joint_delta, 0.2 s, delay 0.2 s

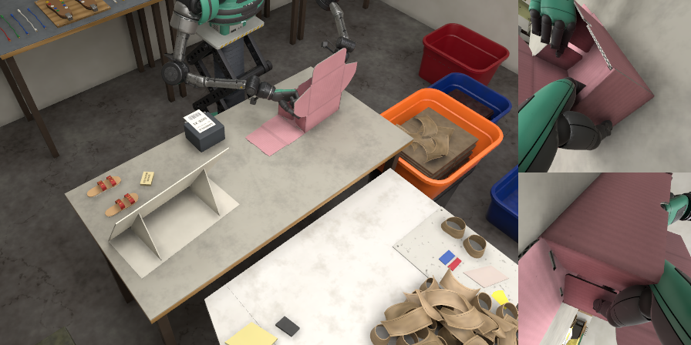R joints 5 32 -26 111 34 -26 -81, 524 -105 63, 91 -7 -42, 7 100 -2, 0, tips 16 39 124, 17 51 125, 6 45 62, -10 43 56, -22 42 51. L joints 53 42 -62 90 85 -61 -59, 493 104 32, 14 4 -99, 1 100 4, 4, tips 15 -50 121, 21 -68 124, 4 -69 124, -12 -69 121, -27 -72 109. Torso joints 286. Base. Camera 1416 -1198 1341, -47 45 -76, 69 72 1

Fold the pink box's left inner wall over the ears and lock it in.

R494501491482498543482500t503530485i507470483m500500500r500499500l501499500 L428529542519553597384496t502490496i500503500m500501500r500500500l500500500 B500500500
